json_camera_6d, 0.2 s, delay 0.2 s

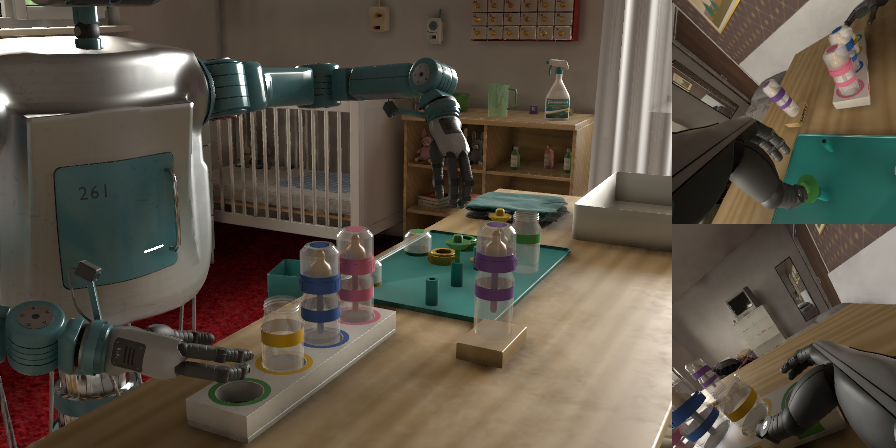R -142 157 1010, 75 8 66, 63 19 -75, 72, tips 15 3 124, 22 90 125, 4 90 125. L 197 -51 1428, 1 97 25, -31 -24 92, 49, tips 15 -14 125, 22 -79 126, 4 -79 125. Base. Camera 1291, -1 -97 -25
{"right": {"position": [-0.142, 0.157, 1.010], "rotation": [0.189, -0.978, -0.092, 0.634, 0.193, -0.749], "gripper": 0.072, "thumb": [0.015, 0.003, 0.124], "index": [0.022, 0.090, 0.125], "middle": [0.004, 0.090, 0.125]}, "left": {"position": [0.197, -0.051, 1.428], "rotation": [-0.952, 0.088, -0.295, -0.307, -0.239, 0.921], "gripper": 0.049, "thumb": [0.015, -0.014, 0.125], "index": [0.022, -0.079, 0.126], "middle": [0.004, -0.079, 0.125]}, "base": [0.000, 0.000, 0.000]}

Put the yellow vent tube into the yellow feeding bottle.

{"right": {"position": [-0.142, 0.157, 1.010], "rotation": [0.189, -0.978, -0.092, 0.634, 0.193, -0.749], "gripper": 0.072, "thumb": [0.015, 0.003, 0.124], "index": [0.021, 0.089, 0.125], "middle": [0.004, 0.090, 0.125]}, "left": {"position": [0.255, -0.059, 1.513], "rotation": [-0.890, 0.127, -0.439, -0.457, -0.224, 0.861], "gripper": 0.049, "thumb": [0.015, -0.014, 0.125], "index": [0.022, -0.080, 0.126], "middle": [0.004, -0.078, 0.125]}, "base": [0.000, 0.000, 0.000]}
